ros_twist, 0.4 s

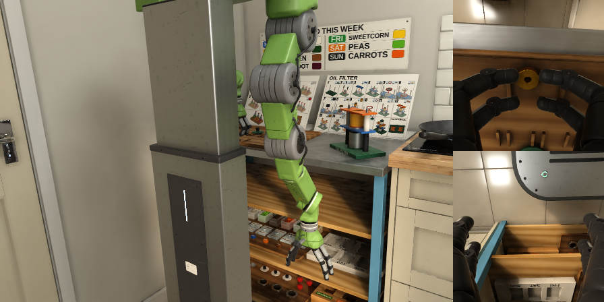R 211 -180 514, 0 0 -100, 0 100 0, 126, tips 18 -74 147, 18 74 147, -18 74 147, -18 -74 147. L 437 299 891, 0 0 -100, -3 100 0, 20, tips 19 18 131, 18 -18 131, -18 -18 131, -18 18 131. Base. Camera -815 -719 1247, 73 63 -25, 64 -76 -6

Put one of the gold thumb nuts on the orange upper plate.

right_twist: {linear: {x: 0.000, y: 0.000, z: 0.000}, angular: {x: 0.00, y: 0.00, z: 0.00}}
right_gripper: {position: 0.126}
right_thumb: {thumb_x: 0.000, thumb_y: 0.000, thumb_z: 0.000}
right_index: {index_x: 0.000, index_y: 0.000, index_z: 0.000}
right_middle: {middle_x: 0.000, middle_y: 0.000, middle_z: 0.000}
right_ring: {ring_x: 0.000, ring_y: 0.000, ring_z: 0.000}
left_twist: {linear: {x: 0.000, y: 0.000, z: -0.054}, angular: {x: 0.00, y: 0.00, z: 0.10}}
left_gripper: {position: 0.020}
left_thumb: {thumb_x: 0.000, thumb_y: 0.000, thumb_z: 0.000}
left_index: {index_x: 0.000, index_y: 0.000, index_z: 0.000}
left_middle: {middle_x: 0.000, middle_y: 0.000, middle_z: 0.000}
left_ring: {ring_x: 0.000, ring_y: 0.000, ring_z: 0.000}
cmd_vel: {linear: {x: 0.000, y: 0.000}, angular: {z: 0.000}}
